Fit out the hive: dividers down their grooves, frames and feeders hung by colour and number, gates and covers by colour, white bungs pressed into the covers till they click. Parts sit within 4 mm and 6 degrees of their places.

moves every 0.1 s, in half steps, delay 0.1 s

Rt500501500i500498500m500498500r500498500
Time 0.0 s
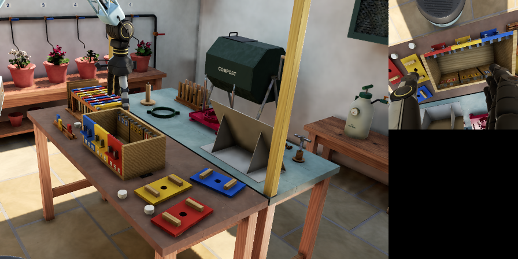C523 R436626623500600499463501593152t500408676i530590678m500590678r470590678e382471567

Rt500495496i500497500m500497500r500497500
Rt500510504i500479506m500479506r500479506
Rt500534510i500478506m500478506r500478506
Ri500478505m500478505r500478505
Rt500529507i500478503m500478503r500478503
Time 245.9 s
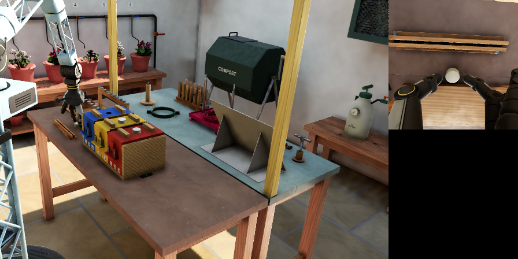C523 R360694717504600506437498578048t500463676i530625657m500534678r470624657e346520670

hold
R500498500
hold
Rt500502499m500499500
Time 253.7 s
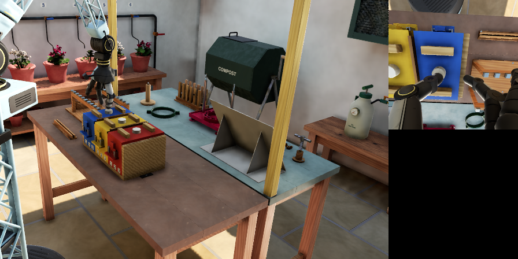C523 R407651676501600500438501578046t500464675i530624657m500534678r470625657e375481629

hold
R500504500
R500510500
R500516500499500502500
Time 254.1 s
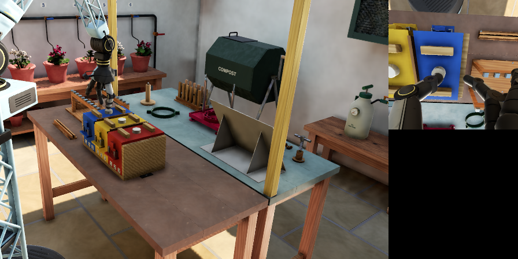C523 R407651676501600500438501578046t500464675i530624657m500534678r470625657e375482629

R500518500
R500520500
R499526502
R499528502t500498502
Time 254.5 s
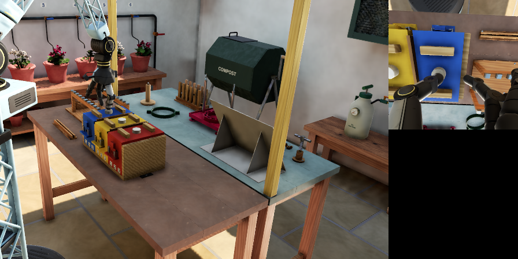C523 R407653675501600498438502578045t500465674i530624657m500534678r470625657e375483631

hold
Rt500498503
hold
R499524502506498505500t500497504
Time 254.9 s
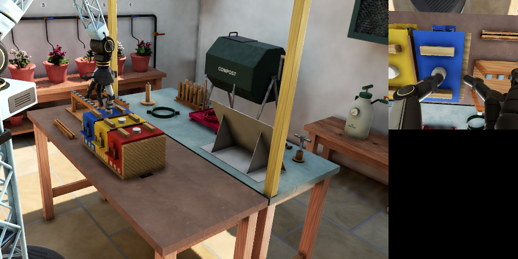C523 R407653675502600497438504578045t500465674i530624657m500534678r470625657e374484632

hold
hold
R500506500t500493503m500503500
R500484500t500488503m500507500
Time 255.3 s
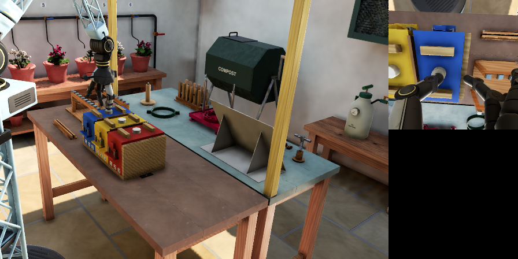C523 R407653676503600497438504578045t500465676i530624657m500534678r470625657e373483632

R498454496t500483502m500510500
R492426491t500488499m500509500
R481418485t500496498
R472424478
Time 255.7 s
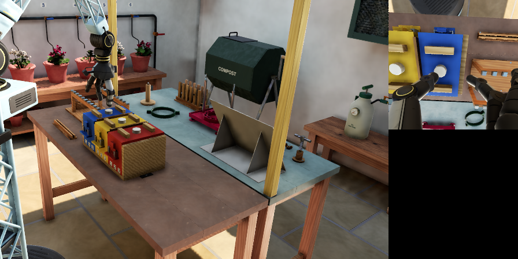C523 R406644675501600499437501578068t500451678i530624657m500543678r470625657e372478625

R462428468
R457430464t500501499
R461444469
R472460478
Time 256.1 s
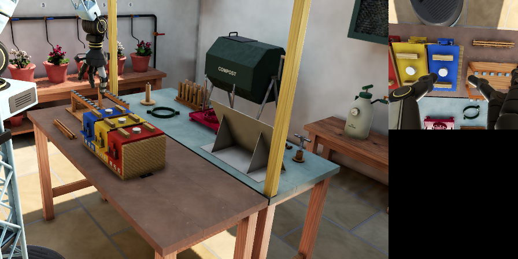C523 R399629669501600500437500578070t500452676i530624657m500545678r470625657e363467611

R486480489
hold
hold
hold
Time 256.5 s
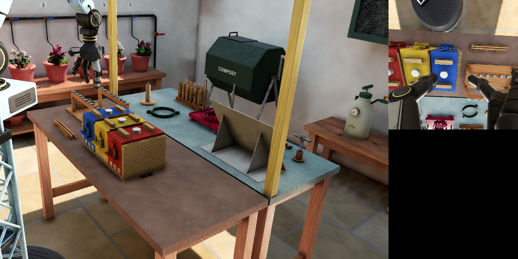C523 R395623666500600500437500578070t500452676i530624657m500545678r470625657e359463606

hold
hold
hold
hold
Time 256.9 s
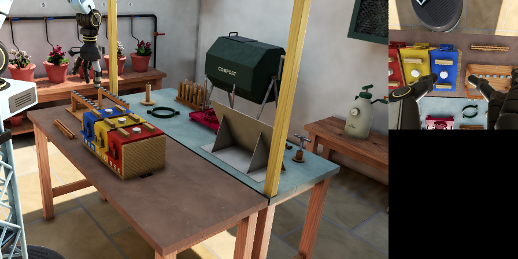C523 R395624666500600500437500578070t500452676i530624657m500545678r470625657e359463606

hold
hold
hold
hold
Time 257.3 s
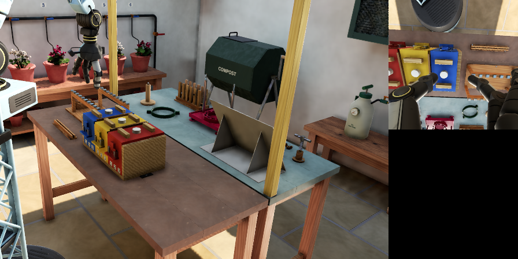C523 R395624666500600500437500578070t500452676i530624657m500545678r470625657e359463606

hold
hold
hold
hold
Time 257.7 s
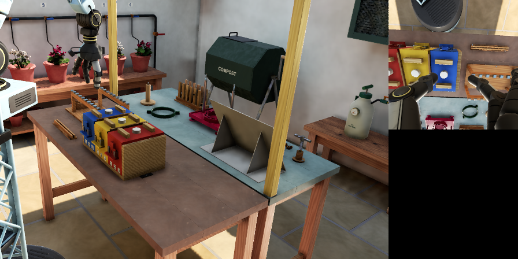C523 R395624666500600500437500578070t500452676i530624657m500545678r470625657e359463606

done
